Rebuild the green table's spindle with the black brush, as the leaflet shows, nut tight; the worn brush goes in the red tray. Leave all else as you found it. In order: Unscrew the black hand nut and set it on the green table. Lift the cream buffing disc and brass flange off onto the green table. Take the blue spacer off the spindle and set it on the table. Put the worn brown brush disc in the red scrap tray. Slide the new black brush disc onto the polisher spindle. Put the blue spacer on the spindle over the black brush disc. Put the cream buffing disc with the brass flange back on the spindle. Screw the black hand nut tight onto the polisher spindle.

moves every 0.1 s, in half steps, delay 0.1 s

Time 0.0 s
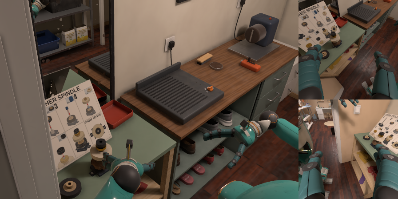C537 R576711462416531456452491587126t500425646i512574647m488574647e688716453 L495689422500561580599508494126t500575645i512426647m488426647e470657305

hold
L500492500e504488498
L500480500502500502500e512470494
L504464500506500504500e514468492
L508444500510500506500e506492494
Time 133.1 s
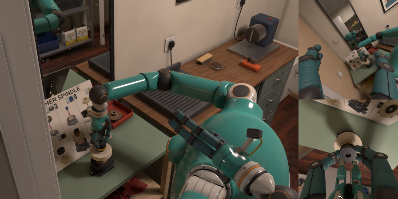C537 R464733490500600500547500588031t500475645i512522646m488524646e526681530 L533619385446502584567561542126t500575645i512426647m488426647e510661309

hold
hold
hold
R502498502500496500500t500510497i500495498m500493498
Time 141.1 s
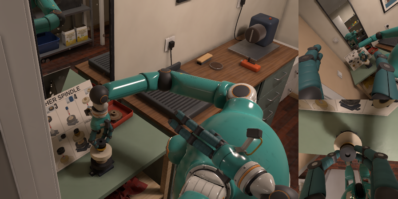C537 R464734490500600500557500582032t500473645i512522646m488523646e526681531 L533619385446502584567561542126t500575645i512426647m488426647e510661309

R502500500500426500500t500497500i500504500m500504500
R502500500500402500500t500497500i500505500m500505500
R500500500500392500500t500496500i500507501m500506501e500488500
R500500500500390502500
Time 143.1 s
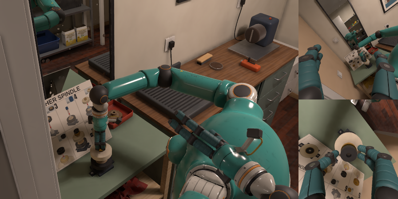C537 R464734490501600500516500401046t500468645i512531646m488531647e526677531 L533618385446502584567561542126t500575645i512426647m488426647e510661309

R500500500500390502500
R500498500500390500500
R500500500500392500500e500494498
R500500500500390500500
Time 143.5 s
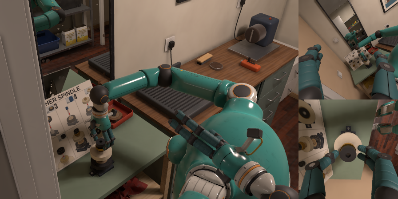C537 R464734490500600500583500445046t500468645i512531646m488531647e526676531 L533618385446502584567561542126t500575645i512426647m488426647e509661309

R500500500500390500500
R500502500500394500500
R500500500500410500500
R500500500500430500500
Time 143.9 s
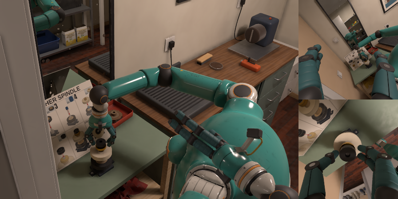C537 R464734490501600500598499521046t500468645i512531646m488531647e526676531 L533619385446502584567561542126t500575645i512426647m488426647e510661309

R500500500500460500500
hold
hold
R500500500500504500500t500504500i500496500m500496500
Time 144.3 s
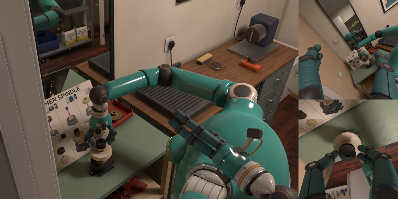C537 R464734490501600500590499544046t500468645i512531646m488531647e526676531 L533618385446502584567561542126t500575645i512426647m488426647e510661309

R500500500500508500500t500512500i500488500m500488500e502494502
R500500500500516500500t500512500m500488500e502494502
R500500500500524500500t500503499i500499499m500498499
R502502500500536500500t500512495i500495497m500494497
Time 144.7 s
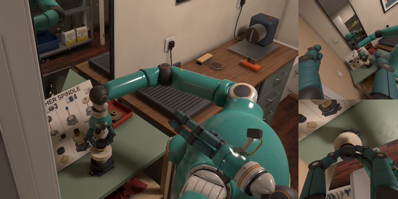C537 R464734490500600500593500536032t500474646i512522647m488523647e526675531 L533618385446502584567561542126t500575645i512426647m488426647e510661309

R502502500500552500500t500523489i500487494m500485493
R502500502500578500500t500529486i500481493m500479492
R502498502500600500500t500528487
R502498502500608500500t500530487i500480493m500477492e500496502
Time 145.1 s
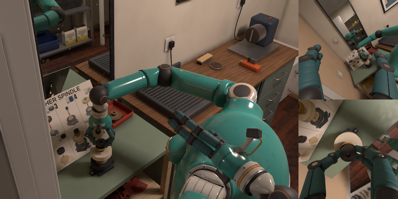C537 R464734489500600500599500489029t500476644i512521645m488522645e526676531 L533619385446502584567561542126t500575645i512426647m488426647e510661309

R502498500500610498500
R502498500500612498500
R502498500500612500500
R502498500500610500500
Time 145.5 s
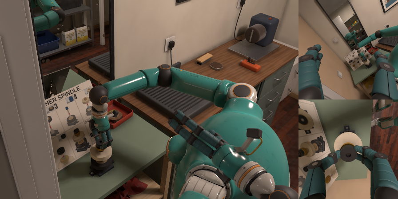C537 R464734490500600500559500420029t500476644i512521645m488523646e526676531 L533619385446502584567561542126t500575645i512426647m488426647e510661309

R502498500500610500500e500496500
R502498500500612498500
R502498500500612498500
R502498500500610500500
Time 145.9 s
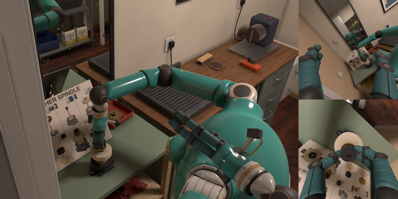C537 R464734490500600500481500402029t500476644i512521645m488523646e526677531 L533618385446502584567561542126t500575645i512426647m488426647e510661309

R502498500502610500500
R502498500500610498500e500498500
R500498500500612498500
R500498502500610498500
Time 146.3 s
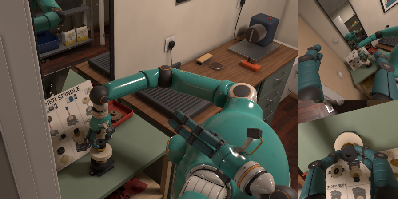C537 R464734489500600500415500448029t500477644i512522645m488523646e526677531 L533619385446502584567561542126t500575645i512426647m488426647e510661309

R500498502500606500500
R500498502502584500500
R500498502500560498500
R500498502500548498500e500494500
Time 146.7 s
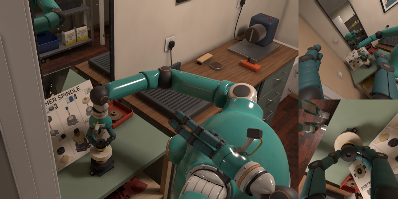C537 R464734489500600500401500515029t500477644i512522645m488523646e526679531 L533618385446502584567561542126t500575645i512426647m488426647e510661309

R500498502500546498500
R502498502500546500500
R502498502500546500500
R500498502500546498500
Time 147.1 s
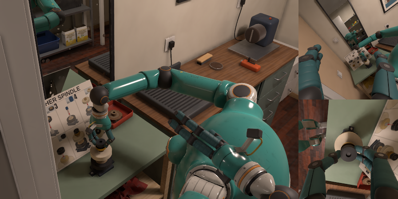C537 R464734489500600500412500548029t500477644i512522645m488523646e526678531 L533619385446502584567561542126t500575645i512426647m488426647e510661309

R500498502500548498500
R502498502500548498500
R502498504500546500500
R502498504500546500500t500528488i500478492m500476491
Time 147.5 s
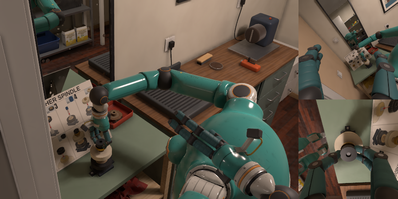C537 R464734489500600500433500575029t500476645i512522645m488523646e526679531 L533619385446502584567561542126t500575645i512426647m488426647e510661309

R502498504500546498500
R502498502498536498500
R502498502498526500500e502494502
R502498502500520500500
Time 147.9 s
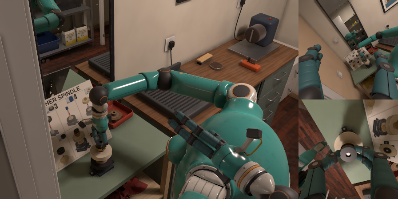C537 R464734489500600500456500590029t500476645i512521645m488523646e526680531 L533619385446502584567561542126t500575645i512426647m488426647e510661309

R502500500500500500500
hold
hold
hold
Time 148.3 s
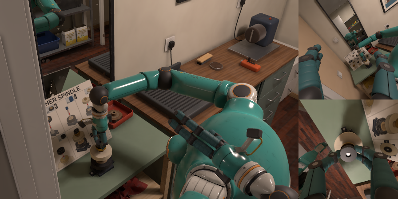C537 R464734489500600500458500591029t500476645i512521645m488523646e526679531 L533619385446502584567561542126t500575645i512426647m488426647e510661309

hold
Rt500527488i500481493m500477491
R502498500t500514496i500490497m500489497
Rt500499500i500500501m500500501
Rt500498500i500501500m500501500
R502496500t500497500i500503500m500502500
R502492500t500497499i500504499m500503499
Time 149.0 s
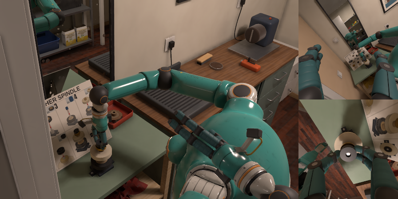C537 R464734489500600500458500591033t500474645i512523646m488525647e526679531 L533619385446502584567561542126t500575645i512426647m488426647e510661309

R502484500t500492500i500510500m500509500
R504468500500500502500t500484500i500521500m500517500
R508454502498500506500t500477501i500526501m500523501
R520444503496500516500t500480500i500521500m500520500
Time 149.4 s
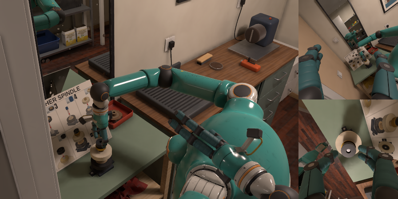C537 R464729489499600500458500591057t500462645i512537646m488536647e526677531 L533619385446502584567561542126t500575645i512426647m488426647e510661309

R534442507497500524500i500512500
R548442509497500528500
R554444508495500528500t500498500
R552448509495500528500
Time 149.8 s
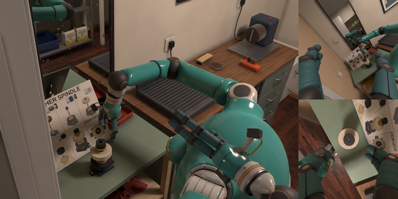C537 R472716491480598497459494591089t500446645i512553647m488552647e534673542 L533618385446502584567561542126t500575645i512426647m488426647e510661309

R546456509495500528500m500501500
R534470507495500524500
R522480503497500520500
R510490500498498510500
